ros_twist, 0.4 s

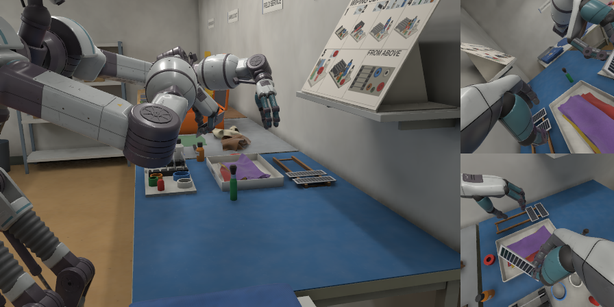R 520 310 191, -22 58 -79, 85 -28 -44, 0, tips 22 49 153, 30 67 154, 5 65 154. L 739 400 185, 16 -22 -96, -28 92 -26, 64, tips 22 -16 154, 30 -100 154, 6 -101 155. Base. Camera 847 -1097 455, -16 96 -25, 99 16 -2

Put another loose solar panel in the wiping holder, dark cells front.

right_twist: {linear: {x: -0.084, y: -0.006, z: -0.032}, angular: {x: -0.23, y: -0.37, z: 0.39}}
right_gripper: {position: 0.000}
right_thumb: {thumb_x: 0.000, thumb_y: 0.000, thumb_z: 0.000}
right_index: {index_x: 0.000, index_y: 0.000, index_z: 0.000}
right_middle: {middle_x: 0.000, middle_y: 0.000, middle_z: 0.000}
left_twist: {linear: {x: 0.036, y: 0.018, z: -0.032}, angular: {x: 0.11, y: 0.09, z: 0.01}}
left_gripper: {position: 0.065}
left_thumb: {thumb_x: 0.000, thumb_y: 0.000, thumb_z: 0.000}
left_index: {index_x: 0.000, index_y: 0.000, index_z: 0.000}
left_middle: {middle_x: 0.000, middle_y: 0.000, middle_z: 0.000}
cmd_vel: {linear: {x: 0.000, y: 0.000}, angular: {z: 0.000}}
